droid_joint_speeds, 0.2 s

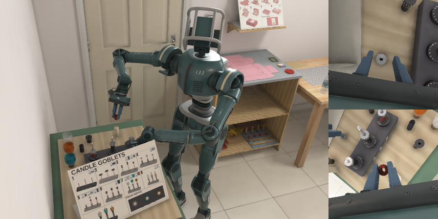R joints 75 68 -79 125 -116 68 42, 461 -242 1046, 47 14 -87, 31 -95 1, 20. L joints 62 15 -76 74 -132 61 31, 594 -4 928, 44 -26 -86, -49 -87 2, 45. Torso joints 485. Base. Camera 1420 933 2115, -63 -54 -56, -67 75 3

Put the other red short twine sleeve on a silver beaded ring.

[0.11, -0.88, 0.04, -0.49, -0.27, 0.54, 0.78, 0.90, 0.00, 0.00, 0.00, 0.00, 0.00, 0.00, 0.00, 0.59, 0.000, 0.000, 0.000, 0.00]
